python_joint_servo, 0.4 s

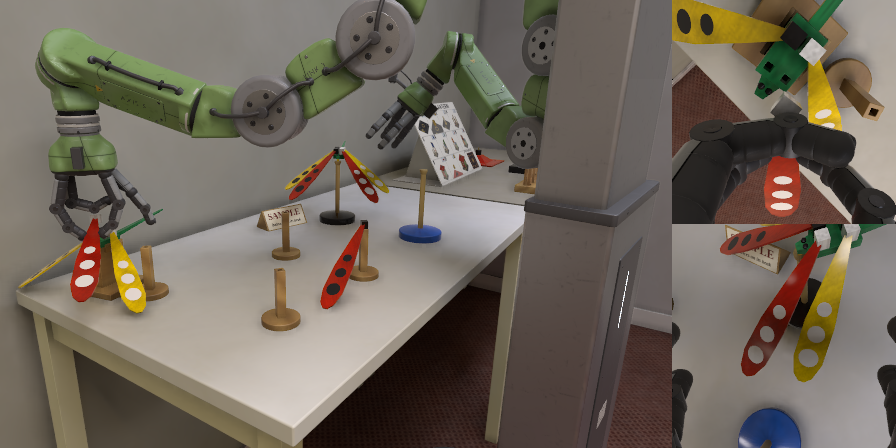R joints 20 -25 20 136 163 129 -163, 405 -188 1019, 53 32 -79, 38 -92 -11, 126, tips 18 -74 147, 18 74 147, -18 74 147, -18 -74 147. L joints 34 18 27 63 127 139 150, 498 472 925, 0 -1 -100, -54 -84 1, 47, tips 18 85 142, 18 22 102, -18 -15 147, -18 16 146. Torso joints 782. Base. Camera -295 793 1162, 63 -72 -29, -75 -66 1
right.servo_j([0.356, -0.444, 0.357, 2.370, 2.844, 2.258, -2.852])
right.gripper.move(0.126)
right.move_thumb(0.018, -0.074, 0.147)
right.move_index(0.018, 0.074, 0.147)
right.move_middle(-0.018, 0.074, 0.147)
right.move_ring(-0.018, -0.074, 0.147)
left.servo_j([0.586, 0.317, 0.477, 1.099, 2.219, 2.432, 2.623])
left.gripper.move(0.047)
left.move_thumb(0.018, 0.085, 0.142)
left.move_index(0.018, 0.022, 0.102)
left.move_middle(-0.018, -0.015, 0.147)
left.move_ring(-0.018, 0.016, 0.146)
torso.move(0.782)
base.move(0.000, 0.000, 0.000)

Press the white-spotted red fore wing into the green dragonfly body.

right.servo_j([0.355, -0.443, 0.357, 2.369, 2.843, 2.258, -2.851])
left.servo_j([0.585, 0.318, 0.464, 1.105, 2.233, 2.409, 2.638])
left.move_middle(-0.018, -0.005, 0.143)
left.move_ring(-0.018, 0.006, 0.143)
